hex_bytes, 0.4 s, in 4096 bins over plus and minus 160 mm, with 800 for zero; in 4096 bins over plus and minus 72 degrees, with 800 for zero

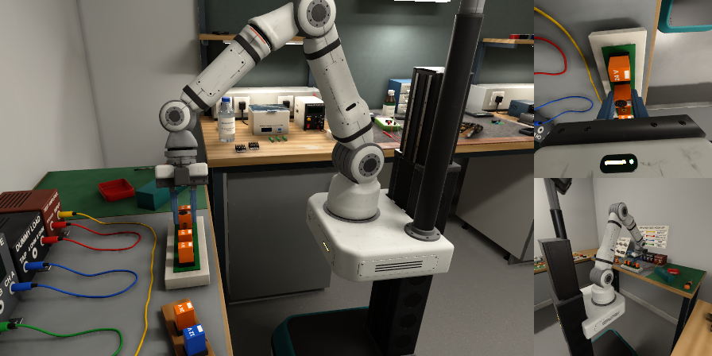R -176 404 708, 7 94 -32, 98 0 22, 27. Base. Camera 481, 1 39 92, 100 -2 0

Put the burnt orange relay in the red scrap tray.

7BF7FF76D800800800FFF800800800
